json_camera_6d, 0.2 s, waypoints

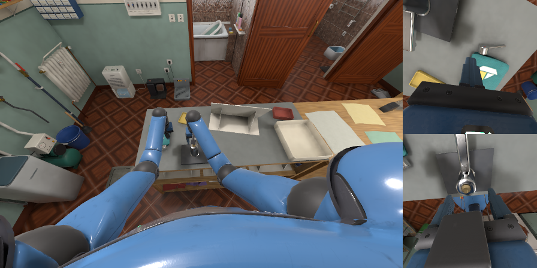R -39 43 849, 0 56 83, 99 -14 9, 75. L -224 19 903, 0 56 83, -97 19 -13, 0. Base. Camera 924, 0 -56 -83
{"right": {"position": [-0.039, 0.043, 0.849], "rotation": [-0.164, -0.817, 0.553, 0.986, -0.138, 0.088], "gripper": 0.075}, "left": {"position": [-0.224, 0.019, 0.903], "rotation": [0.230, 0.805, -0.547, -0.973, 0.190, -0.129], "gripper": 0.000}, "base": [0.000, 0.000, 0.000]}

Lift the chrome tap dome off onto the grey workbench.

{"right": {"position": [-0.049, 0.047, 0.849], "rotation": [-0.165, -0.818, 0.552, 0.986, -0.136, 0.093], "gripper": 0.075}, "left": {"position": [-0.258, -0.004, 0.926], "rotation": [0.229, 0.808, -0.542, -0.973, 0.189, -0.130], "gripper": 0.001}, "base": [0.000, 0.000, 0.000]}
